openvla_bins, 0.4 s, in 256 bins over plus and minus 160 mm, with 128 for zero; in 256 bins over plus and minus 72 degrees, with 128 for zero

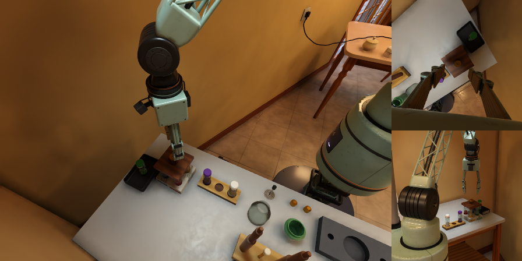R -74 47 667, 1 65 76, -32 -72 62, 80. Camera 771, -2 -64 -76

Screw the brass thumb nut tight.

150 105 105 128 128 128 116
